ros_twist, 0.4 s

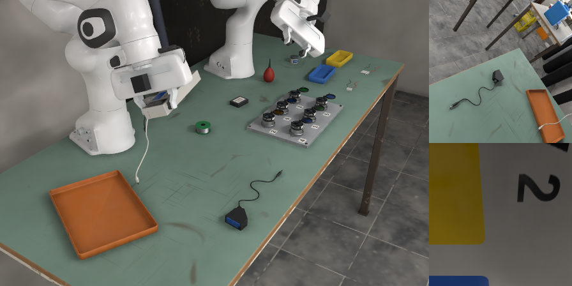R 410 -498 1156, 40 -11 -91, 90 25 37, 60. L 509 -21 1183, 33 -82 -46, -52 -57 64, 48. Camera 1097 -1202 1659, -51 68 -53, 80 60 0

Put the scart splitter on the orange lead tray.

right_twist: {linear: {x: -0.063, y: -0.192, z: -0.033}, angular: {x: -0.37, y: 0.32, z: 1.02}}
right_gripper: {position: 0.050}
left_twist: {linear: {x: 0.000, y: 0.000, z: 0.000}, angular: {x: 0.00, y: 0.00, z: 0.00}}
left_gripper: {position: 0.048}
